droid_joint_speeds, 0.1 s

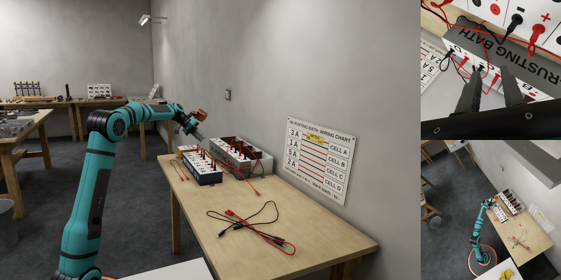R joints -37 19 79 -47 75 31, 811 369 197, 55 -47 -69, -9 79 -60, 27. Camera 76 -890 619, 51 81 -28, 85 -53 1

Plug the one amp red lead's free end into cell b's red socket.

[0.39, -0.05, 0.05, 0.41, 0.07, -1.27, 0.75]
